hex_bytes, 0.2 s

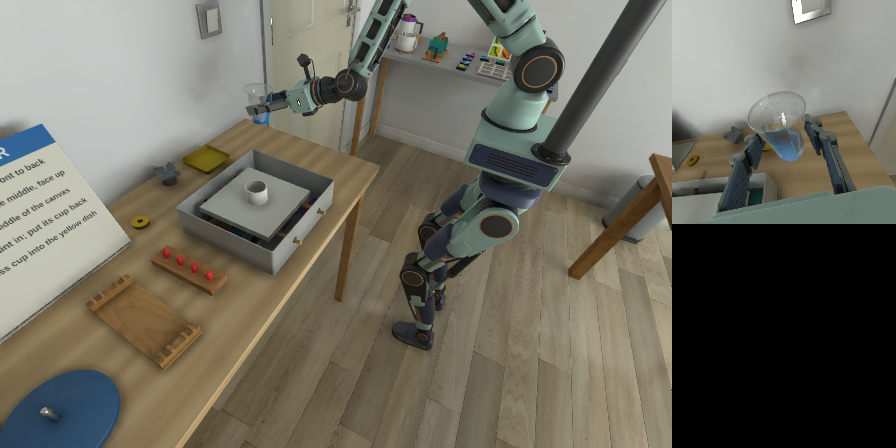R -172 449 913, -86 40 32, 35 0 94, 62. Base. Camera 641, 7 70 71, 100 -9 0

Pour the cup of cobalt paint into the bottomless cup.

77F69F68988F7FD7C38F3800800800
